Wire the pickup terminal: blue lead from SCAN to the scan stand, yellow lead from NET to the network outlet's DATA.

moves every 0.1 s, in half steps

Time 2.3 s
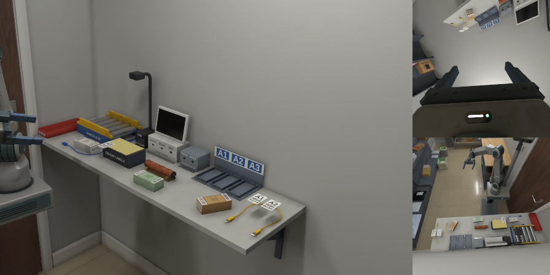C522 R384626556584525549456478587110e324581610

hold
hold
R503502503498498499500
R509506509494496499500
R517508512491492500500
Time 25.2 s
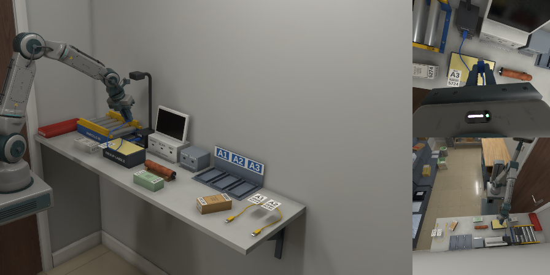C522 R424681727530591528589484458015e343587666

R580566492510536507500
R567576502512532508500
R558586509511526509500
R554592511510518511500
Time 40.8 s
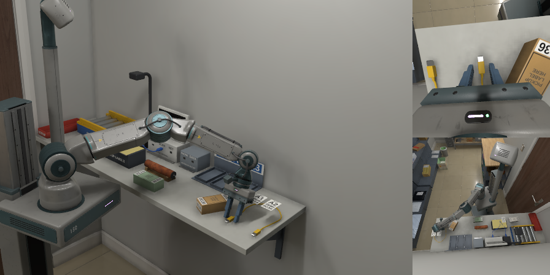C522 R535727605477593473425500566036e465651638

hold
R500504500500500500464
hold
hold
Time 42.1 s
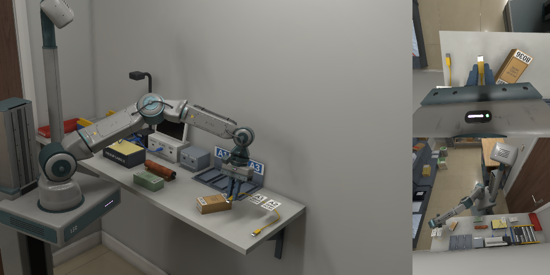C522 R535704605488597478416503555013e458634639

R511436512514472481500e462436504
R513438512512472480500
R515438515510472480500
R517438513510472478500
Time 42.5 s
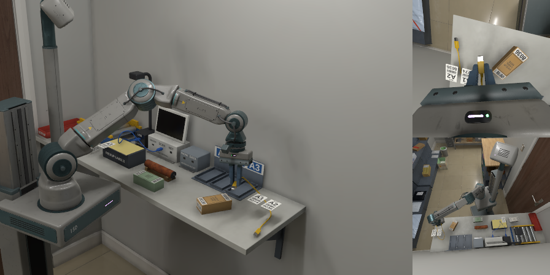C522 R538691608506599485408511537013e450621639

R518438511509470477500
R520436512507470477500
R523438513506472479500
R524442511504474478500
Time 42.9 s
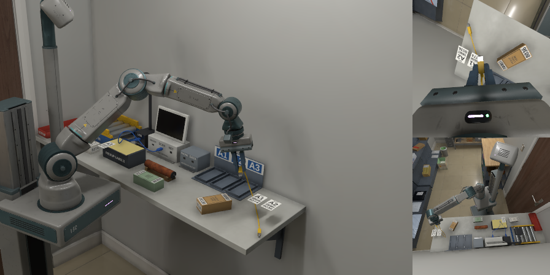C522 R542678611525597494405525518013e443610635

R521452508503480482500
R512466508502486486500
R507482504502492492500
R504492501
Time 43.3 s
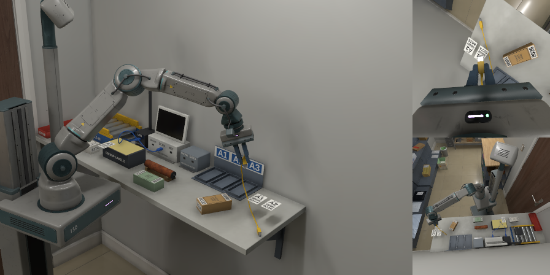C522 R545672612533594498406533509013e440606633

hold
hold
hold
hold
hold
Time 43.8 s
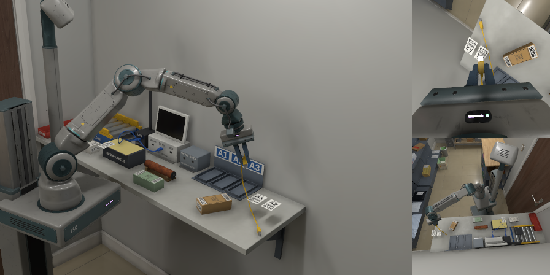C522 R545672612533594498406533509013e440606633

R503492503499496496500
R509478505500490492500
R518456509499482487500
R527436514497474482500
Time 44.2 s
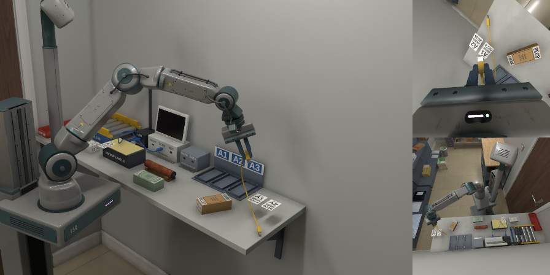C522 R548665614540592501408540500013e439604631

R534418520492468485500
R535408524488466490500e518510487
R538404526486466492500e524516488
R535406529487466488500e523514484
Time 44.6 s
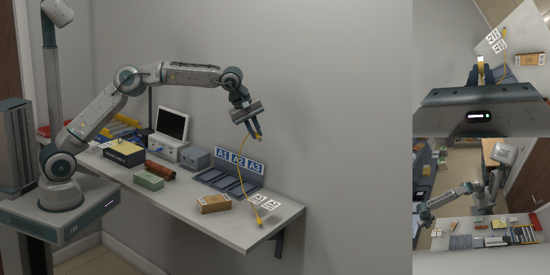C522 R555646619546589503415545474013e441605628

R532406528487468482500
R526412526488470478500
R521416529489472474500
R511416528487474473500
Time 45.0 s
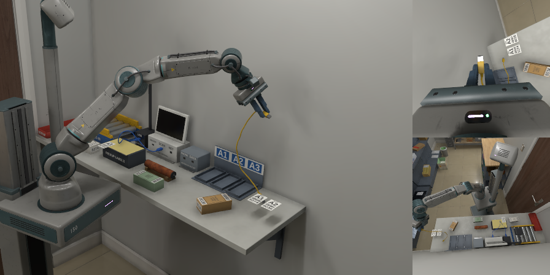C522 R561628625559580507431554452013e442605625

R492416529483472479500
R473418528482470484500
R455426527481470493500
R438440526479470500500
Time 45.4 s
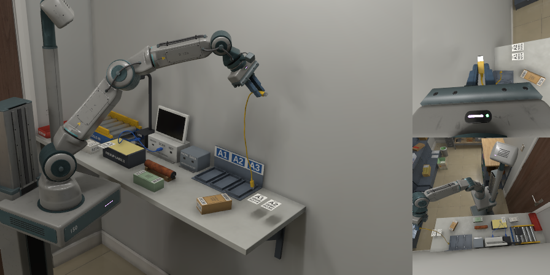C522 R554611631564576510449552432013e435600625

R428464525478470510500
R426488525480472517500
R429512523481472522500
R429528523481472524500
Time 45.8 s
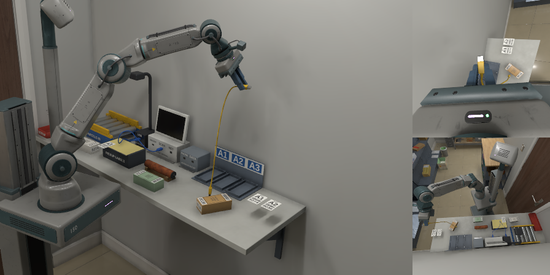C522 R539610636553584511460535415013e427594625

R430540528481472522500
R429548532485470516500e449476512
R423554538487466511500
R415556542488466507500
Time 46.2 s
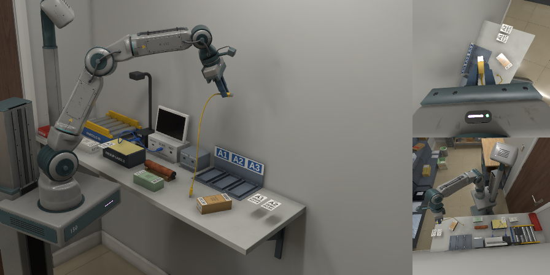C522 R523620644541590511479522405013e416589627

R415560544489468503500
R415564542492470500500
R417568543494472500500
R418570541494474500500
